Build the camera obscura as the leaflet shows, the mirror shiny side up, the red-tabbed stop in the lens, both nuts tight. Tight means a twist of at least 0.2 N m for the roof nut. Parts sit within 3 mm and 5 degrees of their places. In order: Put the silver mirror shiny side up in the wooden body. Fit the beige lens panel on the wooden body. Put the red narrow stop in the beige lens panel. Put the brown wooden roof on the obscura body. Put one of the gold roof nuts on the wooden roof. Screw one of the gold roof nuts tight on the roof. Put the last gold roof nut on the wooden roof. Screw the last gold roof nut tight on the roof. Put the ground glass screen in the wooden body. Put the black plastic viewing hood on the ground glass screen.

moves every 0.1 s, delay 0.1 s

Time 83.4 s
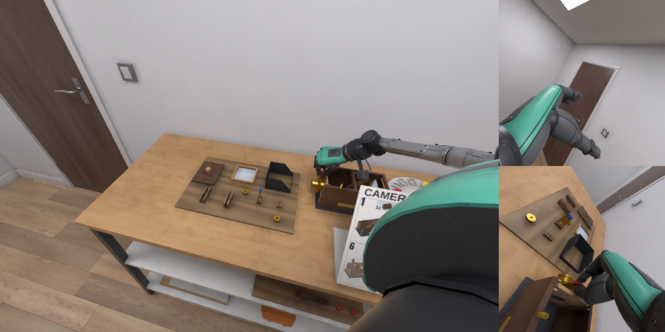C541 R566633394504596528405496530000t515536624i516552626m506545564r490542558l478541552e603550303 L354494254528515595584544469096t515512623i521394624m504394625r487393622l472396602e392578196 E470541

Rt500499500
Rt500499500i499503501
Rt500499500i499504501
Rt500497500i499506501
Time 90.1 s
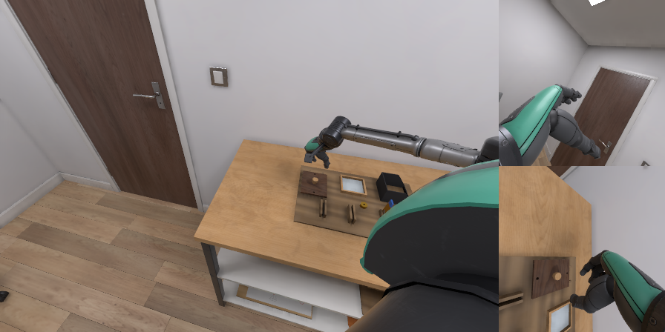C541 R565624400544589510448516584026t515518625i515576626m506544574r490540566l478539559e600551307 L354494254528515595584544469096t515512623i521394624m504394625r487393622l472396602e392578196 E470541

hold
hold
R500502501500503499500
R499504502501506497500
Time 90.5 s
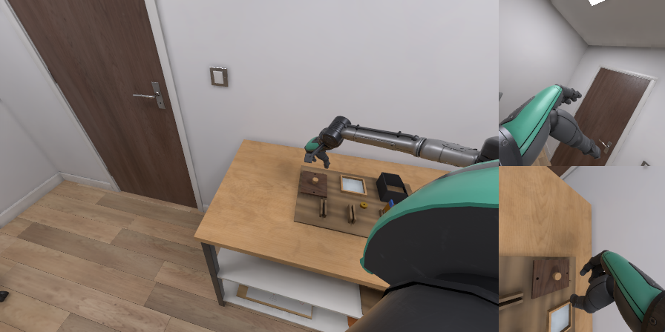C541 R565624400544589510449516584026t515518625i515576626m506544574r490540566l478539559e600551307 L354494254528515595584544469096t515512623i521394624m504394625r487393622l472396602e392578196 E470541

R498506503502509494500
R497508505504512493500
R497510506505514492500
R497511506505515490500
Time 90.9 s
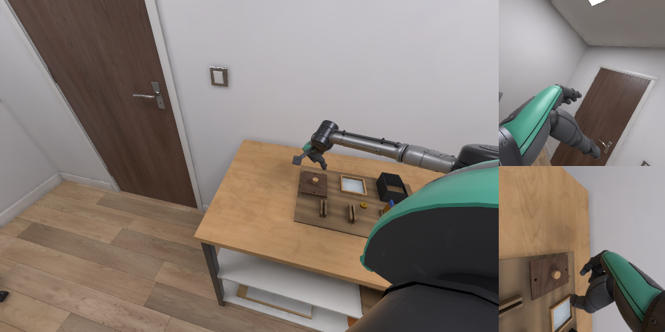C541 R564627401553585506464516592026t515518625i515576626m506544574r490540566l478539559e596556309 L354494254528515595584544469096t515512623i521394624m504394625r487393622l472396602e393578196 E470541

R497511505506515489500
R497512506506514489500
R498514506507514489500
R498514506508513489500
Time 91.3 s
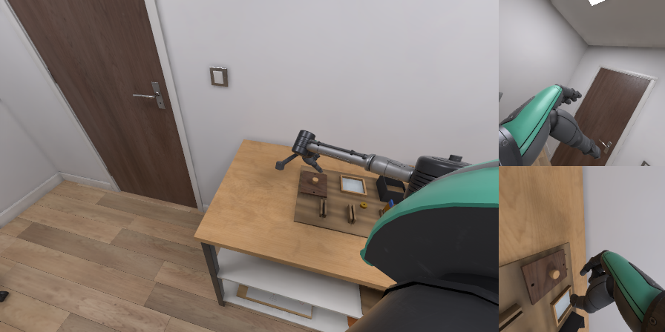C541 R564632404565576499487512598026t515518625i515576626m506544574r490540566l478539559e585565313 L354494254528515595584544469096t515512623i521394624m504394625r487393622l472396602e392578196 E470541

R497514505507512489500
R498514504507511490500
R498514503505507493500
R499511502504504495500
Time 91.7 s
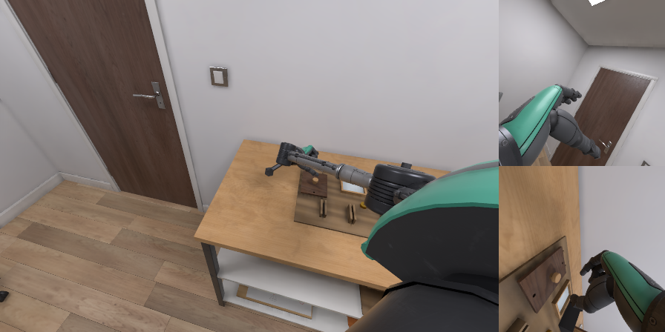C541 R563638406575566494506502600026t515518625i515576626m506544574r490540566l478539559e570573317 L354494254528515595584544469096t515512623i521394624m504394625r487393622l472396602e393578196 E470541

R500506500
R500502500
R500500500500500500500
hold
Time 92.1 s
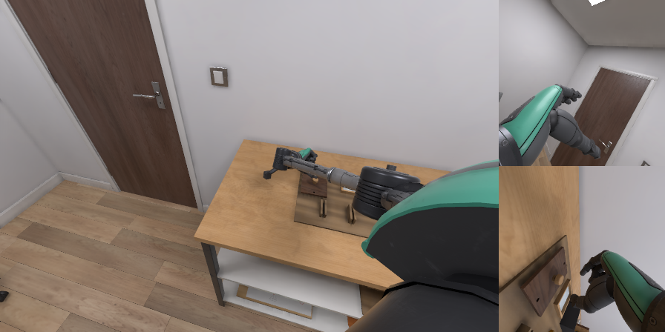C541 R563640406577564494508500600026t515518625i515576626m506544574r490540566l478539559e564574317 L354494254528515595584544469096t515512623i521394624m504394625r487393622l472396602e392578196 E470541

R500500500
hold
R501503500
R503508501
R505514501
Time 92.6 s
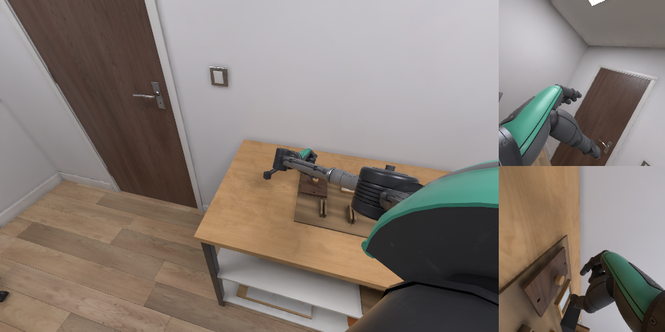C541 R564642407577564494508500600026t515518625i515576626m506544574r490540566l478539559e563575317 L354494254528515595584544469096t515512623i521394624m504394625r487393622l472396602e393578196 E470541

R506518501500500501500
R506519501
R505517501
R504514500501499500500
